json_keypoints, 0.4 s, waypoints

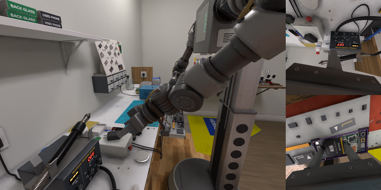R 214 -137 33, 0 0 -100, -7 -100 0, 66. L 474 461 259, 75 -6 -66, 19 97 13, 0. Base. Camera 329 843 528, 16 -94 -30, -99 -16 -3
{"right": {"points": [213.7, -136.9, 152.6, 217.0, -93.9, 32.6, 210.5, -179.8, 32.6]}, "left": {"points": [384.2, 468.2, 338.6, 475.6, 471.2, 260.2, 471.8, 451.7, 257.6]}, "base": [0.0, 0.0, 0.000]}

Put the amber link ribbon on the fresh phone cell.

{"right": {"points": [213.8, -136.8, 158.8, 217.0, -93.8, 38.9, 210.6, -179.7, 38.8]}, "left": {"points": [384.3, 468.3, 338.4, 475.7, 471.5, 260.0, 471.9, 451.7, 257.4]}, "base": [0.1, 0.0, 0.000]}
